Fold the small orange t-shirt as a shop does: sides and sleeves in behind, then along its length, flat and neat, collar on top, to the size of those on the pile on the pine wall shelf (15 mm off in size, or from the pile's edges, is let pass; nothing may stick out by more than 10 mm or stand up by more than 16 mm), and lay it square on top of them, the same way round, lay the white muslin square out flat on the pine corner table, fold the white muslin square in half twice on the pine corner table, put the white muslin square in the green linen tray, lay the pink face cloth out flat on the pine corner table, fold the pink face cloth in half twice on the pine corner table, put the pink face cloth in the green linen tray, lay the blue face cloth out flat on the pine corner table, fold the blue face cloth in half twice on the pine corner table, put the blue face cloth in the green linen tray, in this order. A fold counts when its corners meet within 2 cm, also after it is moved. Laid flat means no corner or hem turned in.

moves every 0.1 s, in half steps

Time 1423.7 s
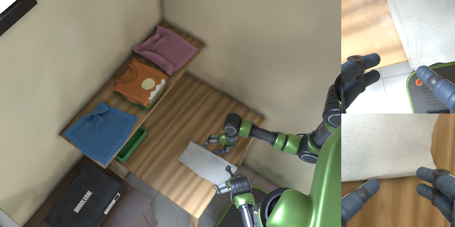C564 R533912403441581499425446539045t500468646i512531647m488530647e631851377 L540912355453587512578535551044t500532645i512470647m488470647e567845255

R582502468500498513500 L506500479506542517500
R573504460500498513500 L509504484505544520500
R567506454500498513500 L513508489506544519500
R564508453498498513500 L515508493506544519500
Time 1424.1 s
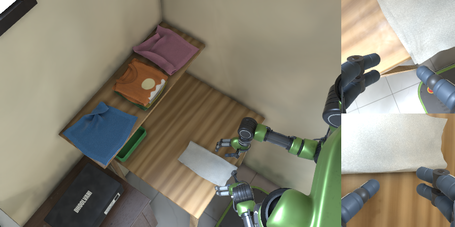C564 R545912397436577498428441538045t500468646i512531647m488530647e646849371 L541913353449582526585542534044t500532645i512470647m488470647e567842249

R561510450498498513500 L516510492506544519500
R561510450498500513500 L515510495506544519500
R561510450500500513500 L515510495506544519500
R562510452500500513500 L515510495506544519500
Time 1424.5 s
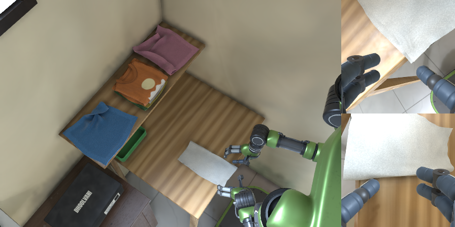C564 R554914389431572497432437538045t500468646i512531647m488530647e659845366 L544914352449576541586549515044t500532645i512470647m488470647e566840244

R562510452500498513500 L515510495506544519500
R556510453498498513500 L513512495506544519500
R549512458498498513500 L511514496506544519500
R533516466498498513500 L509516501506542519500
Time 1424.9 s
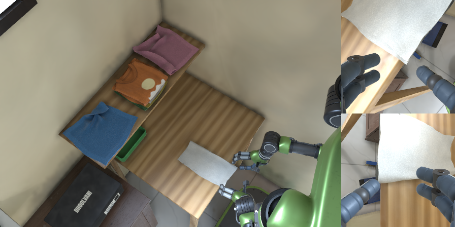C564 R563915382426567496437432538045t500468646i512531647m488530647e670839365 L546916352453569556581558496044t500532645i512470647m488470647e566838241

R519520476499498511500 L506520504506540517500
R506524485499498511500 L501524508506538517500
R497526491499500511500 L499528511503536516500
R492528494499500511500 L498528513505536515500
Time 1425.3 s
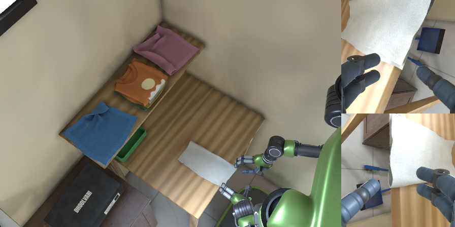C564 R565919379422563496441429537045t500468646i512531647m488530647e673837366 L547919353460563567573566482044t500532645i512470647m488470647e570838242

R488528496499500511500 L498528513505536515500
R486528496499498509500 L496528514505536515500
R486528496499498509500 L496528514505536515500
R486528496499498509500 L496528514505536515500
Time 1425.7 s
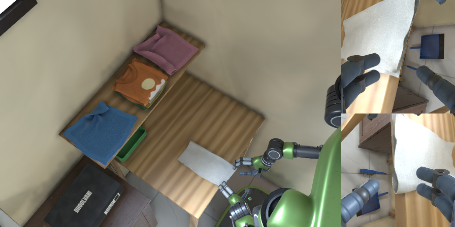C564 R563923378419559495444426537045t500468646i512531647m488530647e672838367 L546923355468558575564571472044t500532645i512470647m488470647e574839245

R487528498499498511500 L498528511505534515500
R491520499 L499520509502524512500
R496512499501500504500
hold
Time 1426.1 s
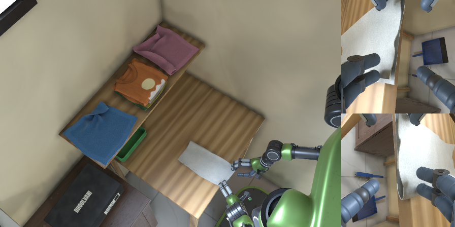C564 R561926378416555494447423537045t500468646i512531647m488530647e670839367 L546927357477554581553577463044t500532645i512470647m488470647e577841249

L500502500500502500500
hold
hold
hold
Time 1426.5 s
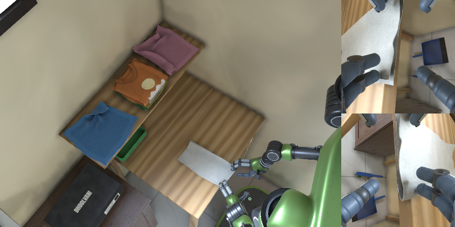C564 R561927378416555495448423537045t500468646i512531647m488530647e670839368 L546927357478554581552577463044t500532645i512470647m488470647e577841249

hold
hold
L498500501
R498502501
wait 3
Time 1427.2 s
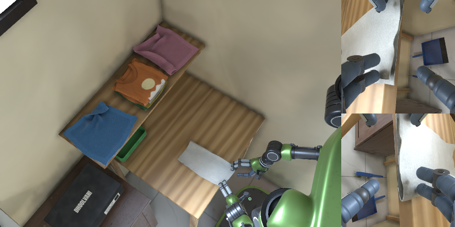C564 R561927378416555495448423537045t500468646i512531647m488530647e670840368 L546927357478554581552577463044t500532645i512470647m488470647e577841249

hold
R492498507 L490500508
R484498514 L482498515
R477498518 L475498519
R475498521 L472498522
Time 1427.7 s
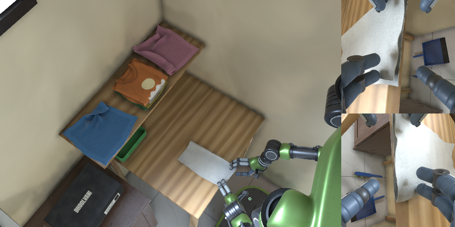C564 R559927379416555495448423537045t500468646i512531647m488530647e668841367 L544927359478554581552577463044t500532645i512470647m488470647e578842252

R474498522 L472498522
R474496522 L474496522
R480490517 L480490517
R491484510 L488484508
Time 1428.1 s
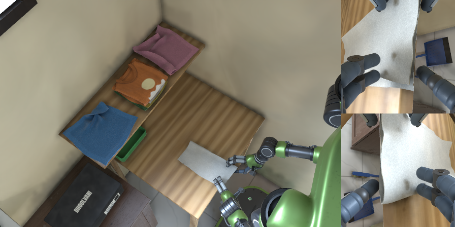C564 R555926383416555495447423537045t500468646i512531647m488530647e664842365 L540926362478554581552577463044t500532645i512470647m488470647e579843256

R495478504 L495478504
R498476501 L498476501
R500476500 L500476500
R500476500 L500476500
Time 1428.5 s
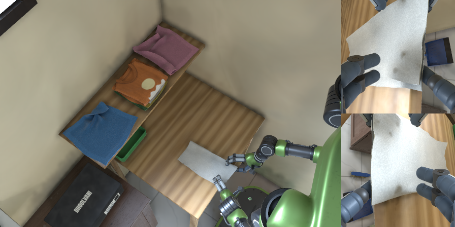C564 R554923383416555495447423537045t500468646i512531647m488530647e664842365 L539923363478554581552577463045t500532645i512470647m488470647e580843255

R498478501 L498478501
R498482501 L499482503
R497484503 L497484503
R497486503 L497486503
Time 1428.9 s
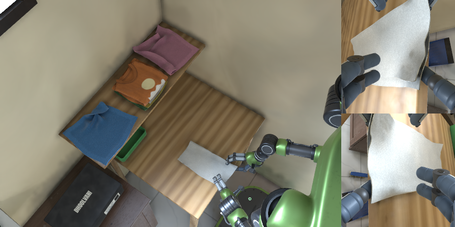C564 R554920383416555495447423537045t500468646i512531647m488530647e665841365 L539920363478555581552577463045t500532645i512470647m488470647e580843255

L497488503
R498494501
Lt500498501
hold
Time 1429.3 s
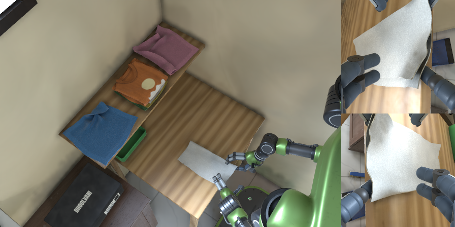C564 R554918383416555495447423537046t500468646i512531647m488530647e665841364 L539919363478555581552577463046t500533646i512470647m488470647e580843255

Rt500501500 Lt500497500
hold
Ri500495500m500495500 Li500505500m500505500
R502502499 L500502500t500498500i500506500
R502504499i500495500m500494500 L502504499m500506500
R504506499i500495500m500494500 L502506499t500499500i500506500m500506500
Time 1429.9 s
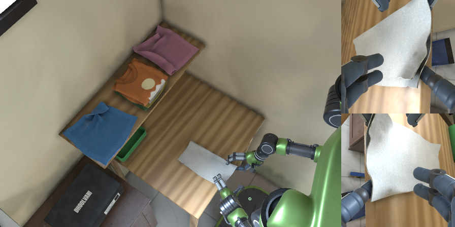C564 R554919383416555495448423537041t500468646i512526647m488526647e665841364 L539919363478555581552577463041t500532646i512475647m488474647e580843254

R503506497i500495500m500494500 L504506499i500506500m500506500
R505506496i500495500m500494500 L504508499i500506500m500506500
R505506496i500495500m500494500 L505506496i500506500m500506500
R505506496i500495500m500494500 L505506496i500506500m500506500
